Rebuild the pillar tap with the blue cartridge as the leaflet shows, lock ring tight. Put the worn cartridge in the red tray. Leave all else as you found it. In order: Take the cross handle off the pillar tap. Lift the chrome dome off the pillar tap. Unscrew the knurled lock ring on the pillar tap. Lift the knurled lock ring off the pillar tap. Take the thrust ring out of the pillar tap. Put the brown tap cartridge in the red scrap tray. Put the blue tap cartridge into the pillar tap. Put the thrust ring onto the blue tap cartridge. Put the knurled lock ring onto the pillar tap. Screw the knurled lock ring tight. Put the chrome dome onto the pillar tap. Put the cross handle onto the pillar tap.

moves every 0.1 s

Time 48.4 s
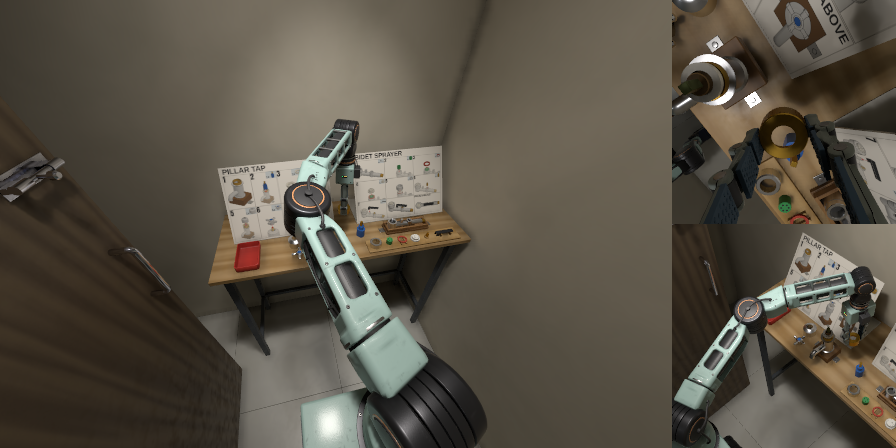C542 R510630425500600499511501599047e486570340

R510538508500515500500
R505546505501509500500
R502546501501503500500e494527502
R500540499e495525502
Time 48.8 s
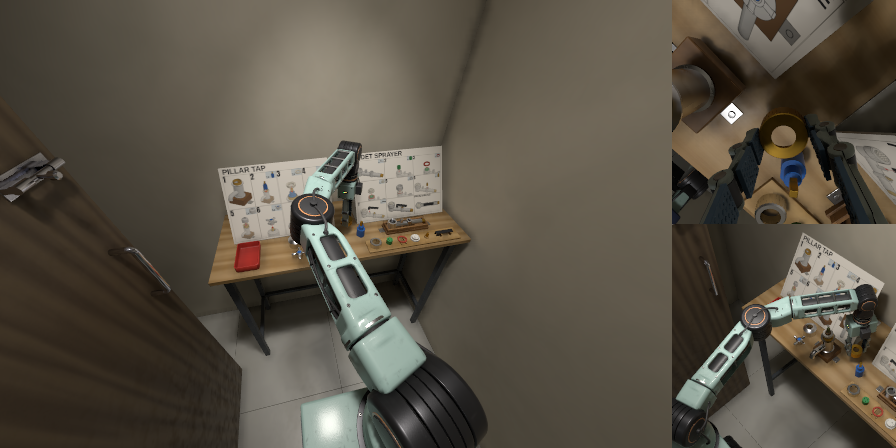C541 R512649427500600500525500597047e487580343

R500530500e497514500
R500518500e498508499
R500510500
R500505500
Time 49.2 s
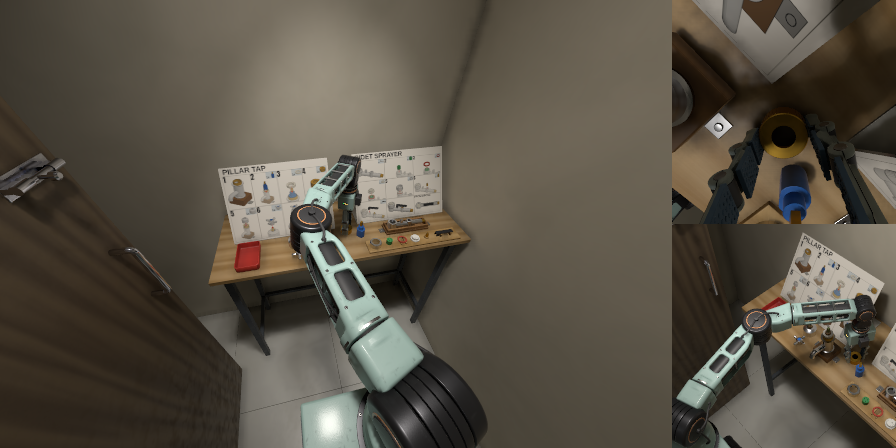C542 R513659427500600500525500597047e486585343

hold
hold
R500501500500500500517
hold
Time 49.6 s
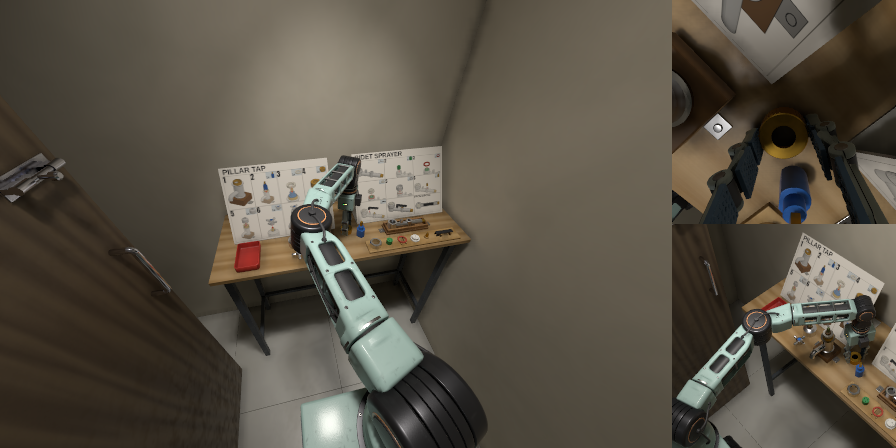C542 R513659427500600500525500597052e486585343

hold
hold
hold
hold
R500493500501502501500
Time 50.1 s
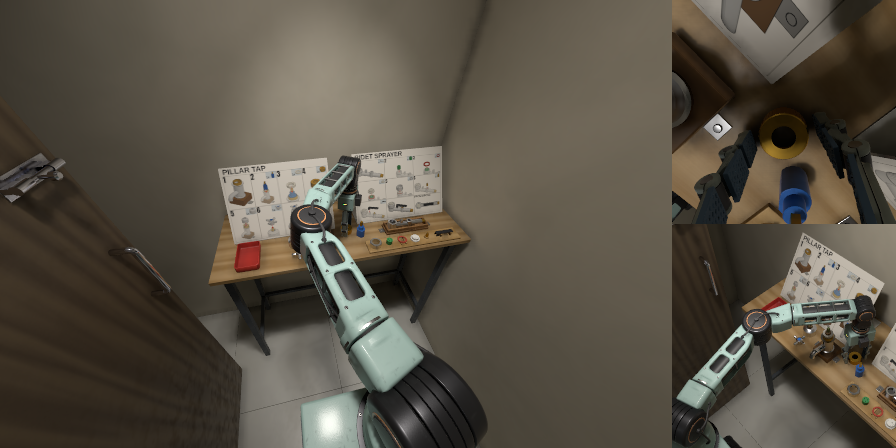C542 R513659427500600500525500597064e486585343

R500480500503505503500
R499465500506508505500
R499454500508511507500
R499449500509513509500
